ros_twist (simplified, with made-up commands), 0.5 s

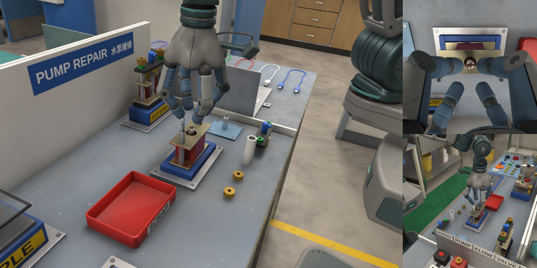R 496 277 133, 0 -1 -100, 54 84 -1, 32, tips 0 -25 157, 25 0 157, 0 25 157, -26 0 157. Camera 187 699 408, 47 -70 -54, -80 -60 7

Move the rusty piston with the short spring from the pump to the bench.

twist: {linear: {x: 0.000, y: 0.001, z: -0.022}, angular: {x: 0.00, y: 0.00, z: 0.00}}
gripper: {position: 0.026}
thumb: {thumb_x: 0.000, thumb_y: 0.006, thumb_z: -0.002}
index: {index_x: -0.010, index_y: 0.000, index_z: -0.003}
middle: {middle_x: 0.000, middle_y: -0.010, middle_z: -0.003}
ring: {ring_x: 0.011, ring_y: 0.000, ring_z: -0.005}
